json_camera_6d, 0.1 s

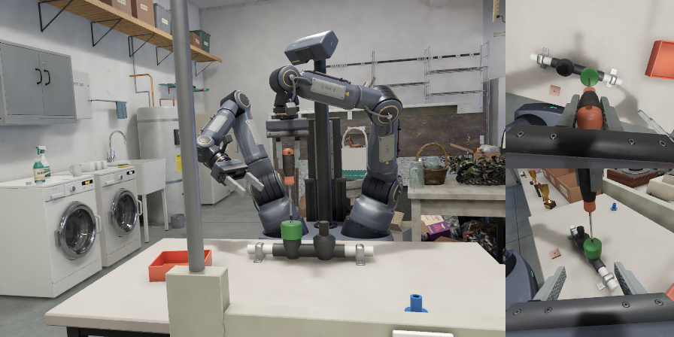R -6 60 1213, 69 55 -48, -63 11 -77, 77. L 97 -12 1105, 5 99 10, -100 5 4, 32. Base. Camera 373, -5 -99 -10
{"right": {"position": [-0.006, 0.060, 1.213], "rotation": [0.369, -0.828, -0.422, -0.625, 0.114, -0.772], "gripper": 0.077}, "left": {"position": [0.097, -0.012, 1.105], "rotation": [-0.033, 0.099, -0.995, -0.998, 0.050, 0.038], "gripper": 0.032}, "base": [0.000, 0.000, 0.000]}

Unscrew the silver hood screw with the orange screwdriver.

{"right": {"position": [-0.006, 0.060, 1.213], "rotation": [0.369, -0.828, -0.422, -0.625, 0.115, -0.772], "gripper": 0.077}, "left": {"position": [0.098, -0.011, 1.106], "rotation": [0.478, 0.060, -0.876, -0.876, 0.099, -0.472], "gripper": 0.024}, "base": [0.000, 0.000, -0.001]}
